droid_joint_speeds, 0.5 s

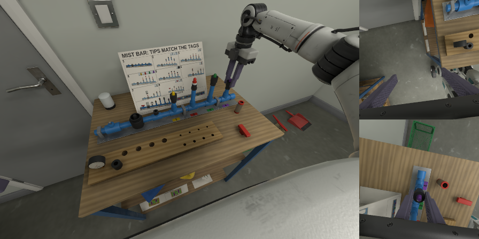R joints 98 46 -91 52 -88 97 -88, 576 -433 135, 0 0 -100, -100 -9 0, 31. L joints 119 86 -95 122 105 -109 39, 320 385 189, 0 0 -100, 0 -100 0, 128. Torso joints 361. Base. Head -18 49. Camera 144 -24 468, 63 -21 -75, -31 -95 0

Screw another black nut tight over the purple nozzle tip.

[-0.01, 0.00, 0.03, 0.00, -0.02, 0.01, 2.08, 0.99, 0.00, 0.00, 0.00, 0.00, 0.00, 0.00, 0.00, 0.00, 0.000, 0.000, 0.000, 0.000, 0.00, 0.00]
